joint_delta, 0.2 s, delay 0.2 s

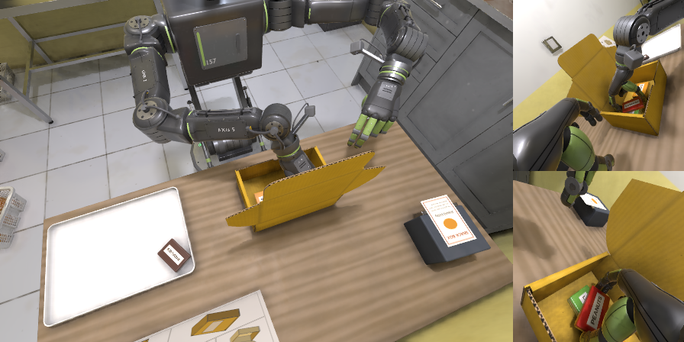R joints 87 7 -77 72 59 -73 42, 593 67 856, 0 0 -100, 92 40 0, 71, tips 15 3 124, 24 88 125, 7 89 125, -10 43 56, -22 42 51. L joints 105 64 -90 97 111 -48 -15, 546 227 959, 22 -24 -95, -67 67 -32, 57, tips 15 -11 124, 24 -83 125, 7 -83 125, -10 -40 66, -21 -39 59. Torso joints 248. Base. Camera 791 -144 1447, -43 17 -89, 35 94 1

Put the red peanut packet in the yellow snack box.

R519496514496514480492514t500492500i500510500m500509500r500499502l500499501 L500501500501500500500499t500500500i500500500m500500500r500500500l500500500 B500500500
